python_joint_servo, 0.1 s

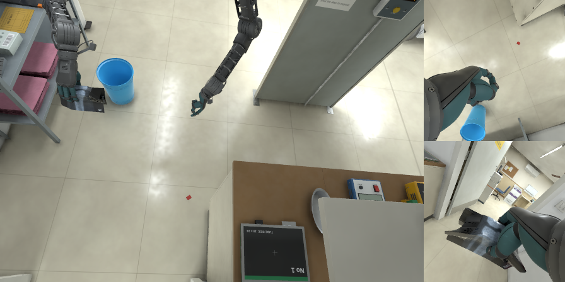R joints 2 51 -10 121 26 -62 35, 531 -328 1022, 21 0 -98, 98 -2 21, 30, tips 15 23 125, 21 67 125, 4 68 125, -13 63 122. L joints -6 28 -32 92 44 -58 121, 357 110 719, 16 -87 -46, 9 -45 89, 0, tips 33 -78 94, 28 -110 121, 6 -40 64, -10 -37 59. Torso joints 618. Base. Camera 1094 83 1910, -42 13 -90, -2 99 15
right.servo_j([0.039, 0.884, -0.173, 2.113, 0.452, -1.088, 0.615])
right.gripper.move(0.030)
right.move_thumb(0.015, 0.023, 0.125)
right.move_index(0.021, 0.067, 0.125)
right.move_middle(0.004, 0.068, 0.125)
right.move_ring(-0.013, 0.063, 0.122)
left.servo_j([-0.106, 0.489, -0.558, 1.609, 0.765, -1.006, 2.117])
left.gripper.move(0.000)
left.move_thumb(0.033, -0.078, 0.094)
left.move_index(0.028, -0.110, 0.121)
left.move_middle(0.006, -0.040, 0.064)
left.move_ring(-0.010, -0.037, 0.059)
torso.move(0.618)
base.move(0.000, 0.000, 0.000)

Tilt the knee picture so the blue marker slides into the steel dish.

right.gripper.move(0.015)
right.move_thumb(0.014, 0.030, 0.123)
right.move_index(0.021, 0.064, 0.125)
right.move_middle(0.004, 0.065, 0.124)
left.move_thumb(0.032, -0.079, 0.095)
left.move_index(0.029, -0.110, 0.121)
left.move_middle(0.005, -0.039, 0.064)
base.move(0.002, 0.000, 0.009)
